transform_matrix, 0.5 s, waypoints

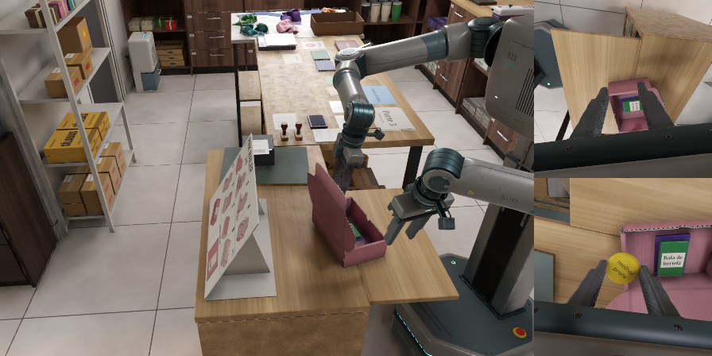R 644 -90 113, 15 -5 -99, 21 98 -1, 57. L 649 237 201, 0 -31 -95, 100 -1 0, 50. Base. Camera 1200 866 938, -26 -77 -58, -94 33 -1
right matrix: -0.966 0.209 0.152 0.644 0.204 0.978 -0.045 -0.090 -0.158 -0.013 -0.987 0.113; gripper: 0.057
left matrix: 0.006 1.000 -0.004 0.649 0.951 -0.007 -0.309 0.237 -0.309 -0.002 -0.951 0.201; gripper: 0.050
base: 0.000 0.000 0.000

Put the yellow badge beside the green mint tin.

right matrix: -0.987 0.001 0.161 0.655 0.000 1.000 -0.008 0.017 -0.161 -0.008 -0.987 0.094; gripper: 0.052
left matrix: 0.006 1.000 -0.004 0.649 0.951 -0.007 -0.310 0.238 -0.310 -0.002 -0.951 0.201
